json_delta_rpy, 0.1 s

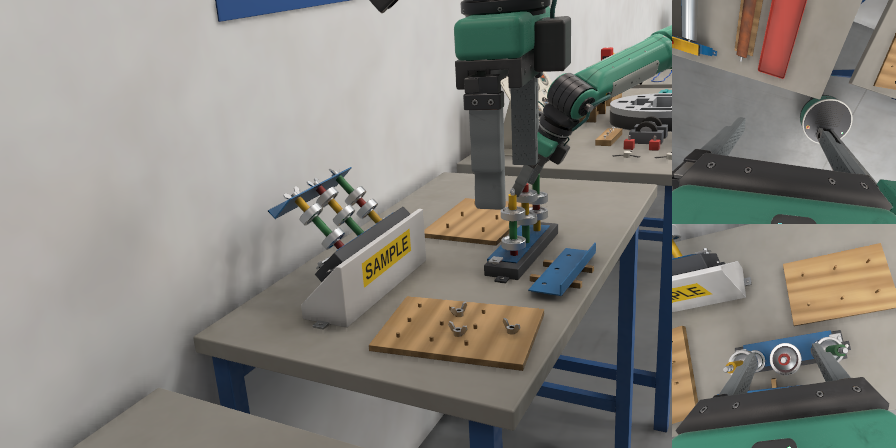R 575 -347 159, 46 -5 -88, -12 -99 0, 81. L 392 579 453, 0 0 -100, 0 -100 0, 110. Base. Camera 264 1134 611, 43 -84 -32, -90 -43 -10

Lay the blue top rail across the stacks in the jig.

{"right": {"position": {"x": -4.2, "y": 1.5, "z": 2.0}}}
